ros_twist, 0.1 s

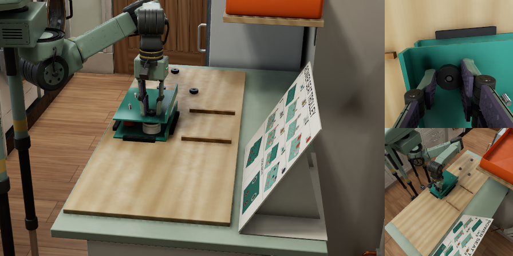R 547 -141 97, 0 0 -100, -98 21 0, 27. Base. Camera 617 -1783 796, 2 91 -42, 100 -2 2

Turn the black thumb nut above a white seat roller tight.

twist: {linear: {x: 0.000, y: 0.000, z: 0.000}, angular: {x: -0.02, y: 0.00, z: -1.95}}
gripper: {position: 0.018}
cmd_vel: {linear: {x: 0.000, y: 0.000}, angular: {z: 0.00}}
